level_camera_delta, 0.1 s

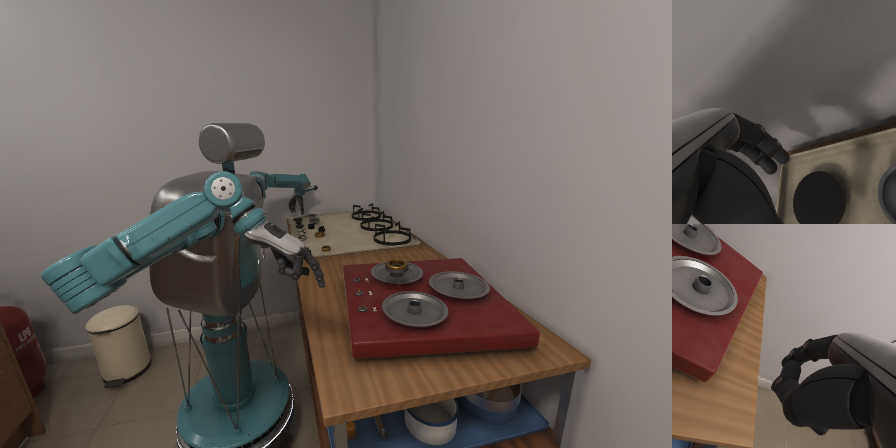R -109 296 572, 0 100 0, 97 0 -24, 0, tips 32 78 95, 29 110 121, 5 40 64. L -258 465 1846, 0 100 0, 67 0 -74, 76, tips 15 -1 125, 21 -91 125, 4 -92 125. Base. Camera 529, -1 29 96, 100 5 0

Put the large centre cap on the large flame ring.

R500500500t500500500i500500500m500500500 L497507506500489500492t500496500i500504500m500505500 B500500500
